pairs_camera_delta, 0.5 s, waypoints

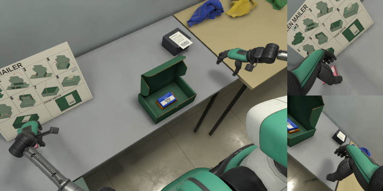R 401 -135 1091, -9 48 87, -69 -66 29, 78, tips 15 0 125, 21 93 125, 4 93 125, -12 94 122, -27 92 108. L -430 171 945, -3 51 86, 44 78 -44, 60, tips 15 -9 124, 21 -84 125, 4 -84 125, -12 -84 122, -28 -86 109. Base. Camera 1777, 2 -52 -85

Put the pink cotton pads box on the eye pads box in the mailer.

R: position x=+1 y=+0 z=+0 rotation rx=+0.0 ry=+0.0 rz=+0.0 thumb thumb_x=+0 thumb_y=+0 thumb_z=+0 index index_x=+0 index_y=+0 index_z=+0 middle middle_x=+0 middle_y=+0 middle_z=+0 ring ring_x=+0 ring_y=+0 ring_z=+0 little little_x=-1 little_y=+3 little_z=-1 | L: position x=+1 y=-1 z=-1 rotation rx=+0.0 ry=+0.0 rz=+0.0 grip=+1 thumb thumb_x=+0 thumb_y=+1 thumb_z=+0 index index_x=+0 index_y=+1 index_z=+0 middle middle_x=+0 middle_y=+0 middle_z=+0 ring ring_x=+0 ring_y=+0 ring_z=+0 little little_x=+0 little_y=+1 little_z=+0 | base forward=+21 left=+82 turn_left=-0.7
